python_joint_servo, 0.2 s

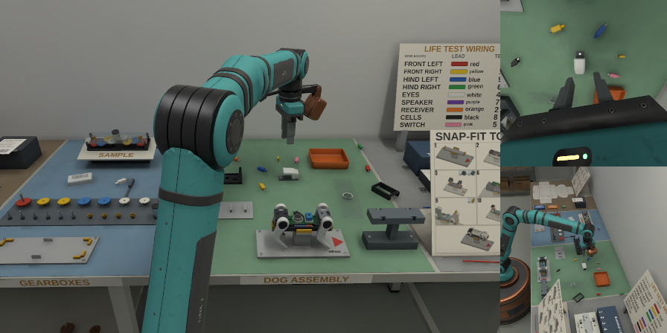R joints 5 18 80 -1 83 54, 830 -66 140, -2 -1 -100, 85 52 -2, 36. Camera -208 -238 616, 84 24 -48, 27 -96 0
arm.servo_j([0.082, 0.306, 1.392, -0.011, 1.456, 0.944])
arm.gripper.move(0.036)

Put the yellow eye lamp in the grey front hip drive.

arm.servo_j([0.046, 0.406, 1.282, 0.002, 1.454, 1.161])
